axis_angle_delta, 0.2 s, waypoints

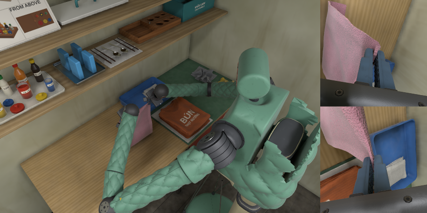R 692 -10 329, 55 -5 -84, 83 -7 55, 4. L 711 226 329, 55 -5 -83, 83 -6 55, 5. Base. Camera -99 831 1440, 45 -55 -71, -77 -64 0

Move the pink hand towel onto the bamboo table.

right position: -2.7 0.3 -3.0; rotation: 0.08 1.00 0.00 5.7; gripper: 0.1
left position: -2.7 0.3 -3.0; rotation: 0.08 1.00 0.00 5.7; gripper: 0.4
base: 0.0 0.0 0.1
